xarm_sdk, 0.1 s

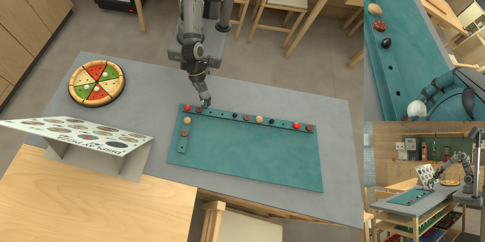R 467 146 72, 0 0 -100, 81 58 0, 17, tips 13 25 105, 17 56 105, 3 53 105. Base. Camera 880 164 763, -40 -11 -91, -24 97 -1
arm.set_servo_cartesian([467.1, 146.3, 71.6, 179.9, 0.2, 125.6])
arm.set_gripper_position(184)
arm.move_thumb(12.9, 24.8, 104.6)
arm.move_index(17.5, 56.3, 105.2)
arm.move_middle(3.2, 53.4, 104.8)
base.move(0.0, 0.0, 0.0)

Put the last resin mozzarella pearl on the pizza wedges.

arm.set_servo_cartesian([459.1, 75.6, 71.3, 180.4, 0.2, 122.1])
arm.set_gripper_position(27)
arm.move_thumb(13.9, 37.8, 100.6)
arm.move_index(17.4, 47.3, 103.2)
arm.move_middle(3.2, 49.4, 103.8)
base.move(0.0, -0.1, 0.0)
